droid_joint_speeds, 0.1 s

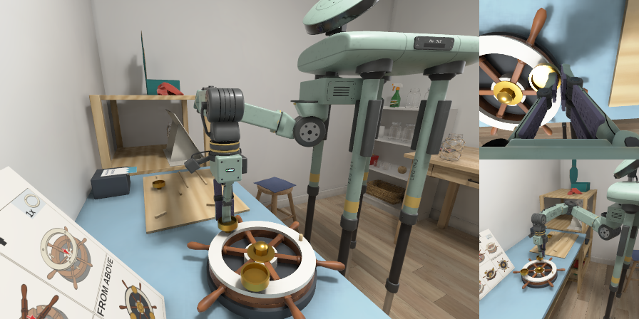R joints 14 104 -85 112 105 -89 -92, 549 314 882, 0 1 -100, 19 -98 -1, 4. Torso joints 608. Base. Camera 576 770 1144, -12 -95 -28, -99 13 0

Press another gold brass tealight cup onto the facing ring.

[0.00, 0.00, 0.00, 0.00, 0.00, 0.00, 0.00, 1.00, 0.000, 0.000, 0.000, 0.00]
